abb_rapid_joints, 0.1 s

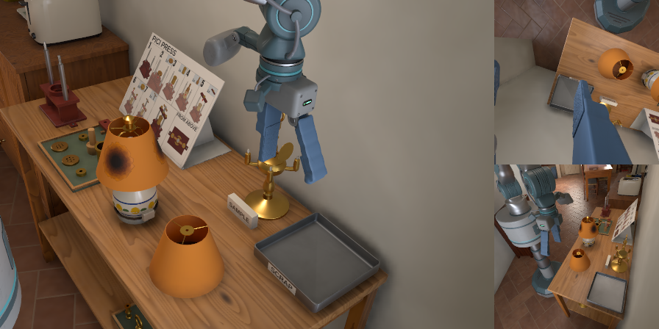R joints 32 33 90 0 56 -32, 532 -316 474, 0 0 -100, 0 100 0, 90. Torso joints 414. Base. Camera 36 -777 948, 56 58 -59, 75 -66 7
MoveAbsJ [32.1,33.1,90.4,-0.1,56.4,-32.0], vmax, fine, tool0;
g_MoveTo 90.0;
Set_torso [414.1];
Set_base [0.0,0.0,0.0];

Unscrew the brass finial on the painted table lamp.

MoveAbsJ [32.0,32.9,90.7,0.0,56.3,-32.0], vmax, fine, tool0;
Set_base [22.3,-44.9,4.3];
